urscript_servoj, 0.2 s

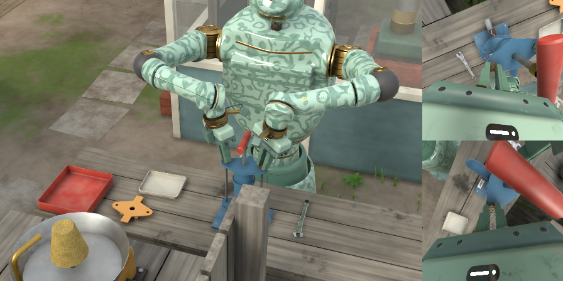R joints 113 22 -90 89 -106 100 -100, 533 -36 247, -2 21 -98, 69 71 14, 13. L joints 125 28 -106 94 140 -87 55, 531 78 248, 0 -20 -98, -53 -83 17, 13. Torso joints 223. Base. Camera 1803 385 1316, -75 -28 -60, -33 94 -2
servoj([1.9714, 0.3882, -1.5777, 1.5584, -1.8559, 1.7371, -1.7434]) # right
rq_move(226) # right
servoj([2.1800, 0.4810, -1.8576, 1.6437, 2.4354, -1.5113, 0.9558]) # left
rq_move(226) # left
set_torso([0.223])
set_base([0.000, 0.000, 0.0000])

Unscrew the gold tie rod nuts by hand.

servoj([1.9925, 0.3918, -1.5992, 1.5654, -1.8252, 1.7080, -2.2763]) # right
rq_move(255) # right
servoj([2.2798, 0.4517, -1.9947, 1.6369, 2.5051, -1.3960, 1.3964]) # left
rq_move(255) # left
set_base([0.000, 0.000, -0.0001])
